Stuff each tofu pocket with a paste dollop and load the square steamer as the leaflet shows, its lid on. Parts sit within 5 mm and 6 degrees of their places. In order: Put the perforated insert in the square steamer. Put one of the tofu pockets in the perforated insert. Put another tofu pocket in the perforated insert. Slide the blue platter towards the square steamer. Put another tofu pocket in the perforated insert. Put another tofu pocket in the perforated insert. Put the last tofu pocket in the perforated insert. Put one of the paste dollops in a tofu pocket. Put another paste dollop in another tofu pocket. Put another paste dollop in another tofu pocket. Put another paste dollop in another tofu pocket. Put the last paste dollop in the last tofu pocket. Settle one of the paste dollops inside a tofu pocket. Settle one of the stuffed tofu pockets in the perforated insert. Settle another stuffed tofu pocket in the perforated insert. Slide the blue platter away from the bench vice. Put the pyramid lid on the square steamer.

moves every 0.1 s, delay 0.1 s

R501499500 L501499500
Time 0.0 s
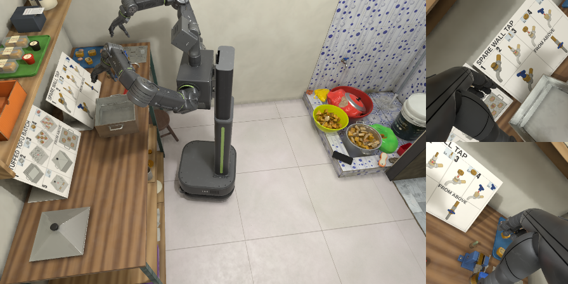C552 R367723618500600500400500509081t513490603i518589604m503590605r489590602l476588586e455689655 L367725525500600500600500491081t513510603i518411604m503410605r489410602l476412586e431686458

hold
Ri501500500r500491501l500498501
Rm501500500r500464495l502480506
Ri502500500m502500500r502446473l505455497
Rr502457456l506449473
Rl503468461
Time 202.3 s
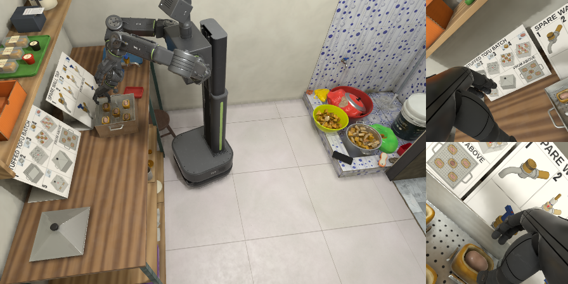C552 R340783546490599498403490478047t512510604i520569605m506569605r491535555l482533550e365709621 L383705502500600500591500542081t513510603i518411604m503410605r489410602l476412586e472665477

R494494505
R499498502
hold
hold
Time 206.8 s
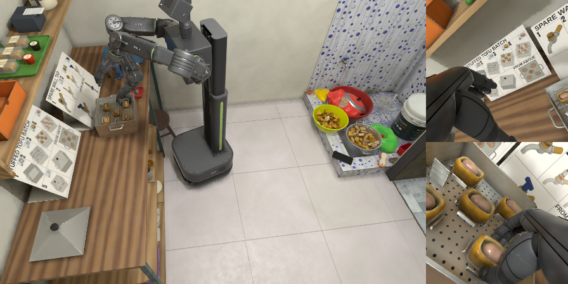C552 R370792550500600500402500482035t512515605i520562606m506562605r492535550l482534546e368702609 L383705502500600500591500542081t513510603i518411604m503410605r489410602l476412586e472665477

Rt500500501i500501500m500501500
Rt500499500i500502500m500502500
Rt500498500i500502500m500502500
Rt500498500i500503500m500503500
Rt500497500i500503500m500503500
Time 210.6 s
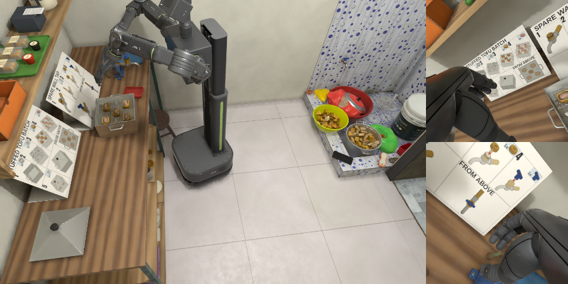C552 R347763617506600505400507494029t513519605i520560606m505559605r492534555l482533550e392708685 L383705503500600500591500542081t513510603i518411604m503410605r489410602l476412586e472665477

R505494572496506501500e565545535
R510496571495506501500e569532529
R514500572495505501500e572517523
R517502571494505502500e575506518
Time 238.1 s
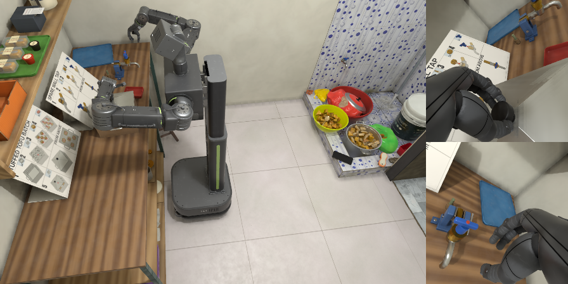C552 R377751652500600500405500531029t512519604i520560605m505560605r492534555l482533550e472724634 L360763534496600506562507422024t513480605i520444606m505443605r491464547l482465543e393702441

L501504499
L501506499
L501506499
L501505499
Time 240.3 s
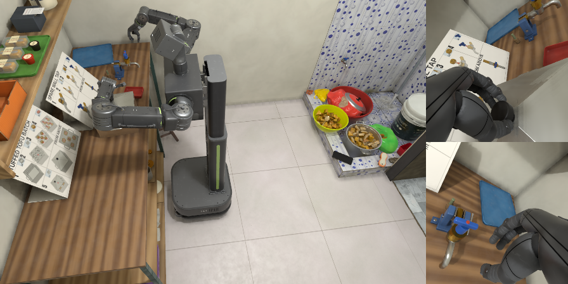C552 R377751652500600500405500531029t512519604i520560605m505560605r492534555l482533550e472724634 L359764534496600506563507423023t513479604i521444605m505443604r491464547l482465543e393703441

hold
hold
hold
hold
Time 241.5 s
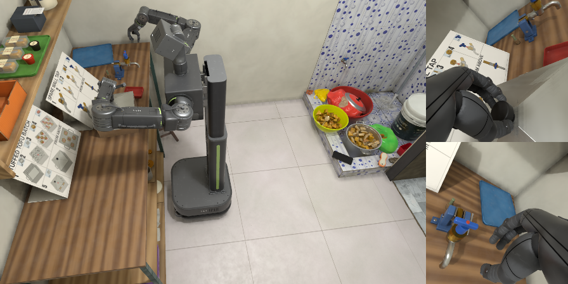C552 R377751652500600500405500531029t512519604i520560605m505560605r492534555l482533550e472724634 L359764534495600507562508422023t513479604i521444605m505443604r491464547l482465543e393703441

hold
L501499500501501499500
Le500497503
L501500500t502478493i497513496
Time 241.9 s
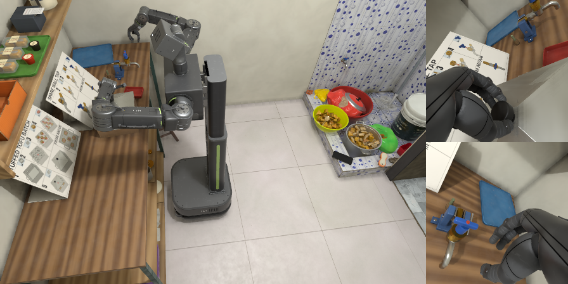C552 R377751652500600500405500531029t512519604i520560605m505560605r492534555l482533550e472724634 L360764534495600507561508421023t513479604i521444605m505443604r491464547l482465543e392704441

L501501499
L501502499
L501502499500500500500
L501503499
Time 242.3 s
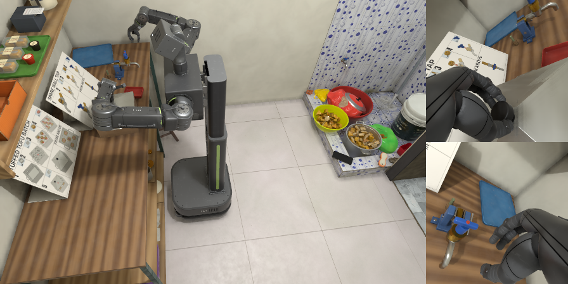C552 R377751652500600500405500531029t512519604i520560605m505560605r492534555l482533550e472724634 L360765534496600507561508421023t513479604i520444605m504443604r491464547l482465543e392703441

L501503499
L502503499
L502502499
hold
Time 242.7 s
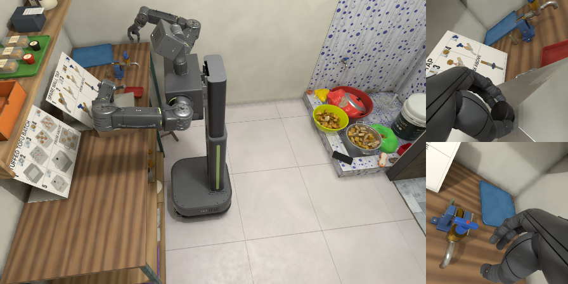C552 R377751652500600500405500531029t512519604i520560605m505560605r492534555l482533550e472724634 L359766534496600507561508421023t513479604i520444605m504443604r491464547l482465543e392704441

hold
L501499499
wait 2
L501500499t501489497i499506498m501505498
Lt499500500i500501500m500501500
Lt500501500i500499500m500499500
Lt500501500i500498500m500498500
Lt500501500i500498500m500498500
Lt500502500i500497500m500497500
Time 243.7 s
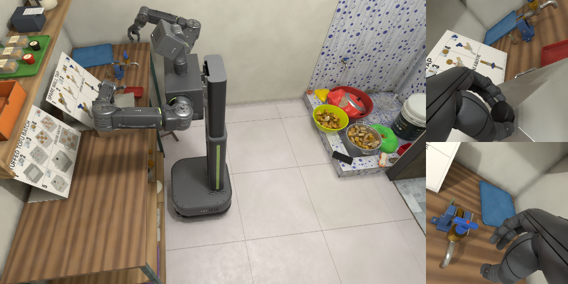C552 R378751652500600500405500531029t512519604i520560605m505560605r492534555l482533550e472724634 L359767534496600507561508421028t513482604i520441605m505440605r491464547l482465543e392704442

Lt500508500i500491500m500492500r500501503l500501503
Lt500508500i500490500m500491500
Lm500494500r500502506l501502505
Lr500500503l500500503
Lr500499503l500500502
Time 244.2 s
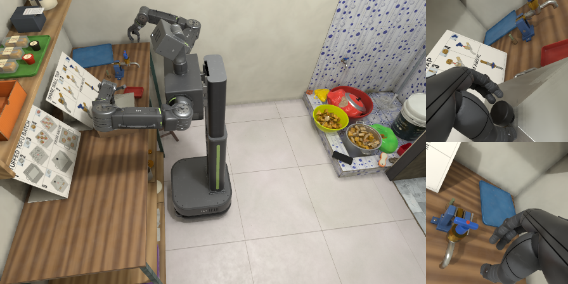C552 R377751652500600500405500531029t512519604i520560605m505560605r492534555l482533550e472724634 L359767534496600507561508421045t513489604i520432606m505432605r491465550l482466546e392704441

Lr500500502l500500501
Lr500500502l500500501
hold
Lm501500501r500501501l501500501
Lr500501501
hold
Ll500501501
L502498499
L502490499
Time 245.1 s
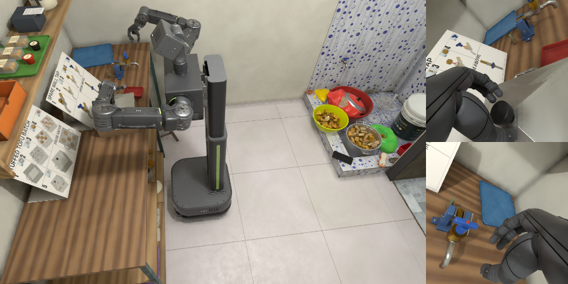C552 R377751652500600500405500531029t512519604i520560605m505560605r492534555l482533550e472724634 L359767534496600507561508421047t513490604i520431606m506431606r491466555l482467549e392704441

L502480499t500502501i500498500m500497500
L506466498t500508501i500492500m500492500
L512456497t500513500i500487500m500486500
L522453495t500516499i499486500m500484500e511470491
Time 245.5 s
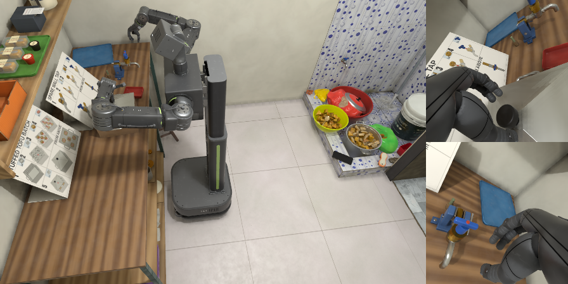C552 R377751652500600500405500531029t512519604i520560605m505560605r492534555l482533550e472724634 L360762534496600507561508421052t512493605i520428606m506428606r491466555l482467550e393702441

L530457494t500513498i499490499m500487499
L531467493i500493498
L527477494
L517487496
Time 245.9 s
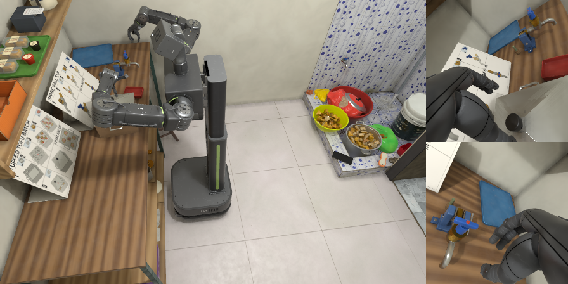C552 R378751652500600500405500531029t512519604i520560605m505560605r492534555l482533550e472724634 L368748532496600507561509421081t512509604i519415606m506412605r491466555l482467550e397692437

L509494498
hold
L502499499
hold
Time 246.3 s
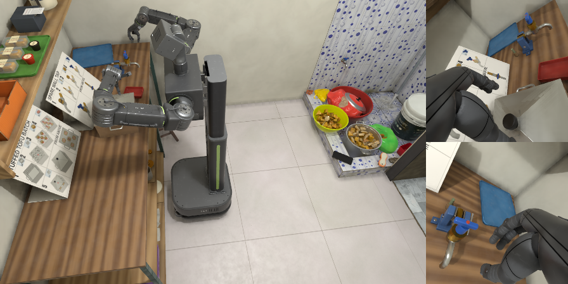C552 R377751652500600500405500531029t512519604i520560605m505560605r492534555l482533550e472724634 L372745532496600507561508421081t512511603i520414605m506411605r491466555l482467550e398690436

hold
hold
hold
hold
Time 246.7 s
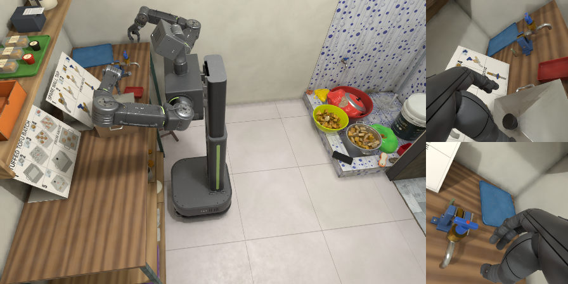C552 R378751652500600500405500531029t512519604i520560605m505560605r492534555l482533550e472724634 L372745532496600507561508421081t512511603i520414605m506411605r491466555l482467550e398690436

hold
hold
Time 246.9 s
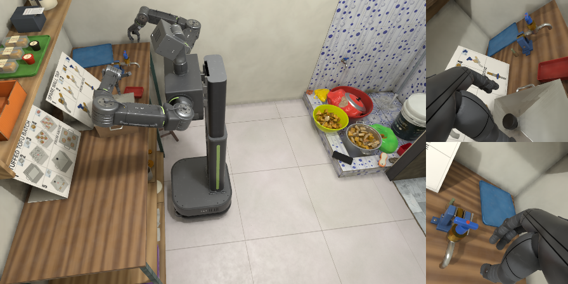C552 R377751652500600500405500531029t512519604i520560605m505560605r492534555l482533550e472724634 L372745532496600507561508421081t512511603i520414605m506411605r491466555l482467550e398690436

hold
hold
hold
hold
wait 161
done
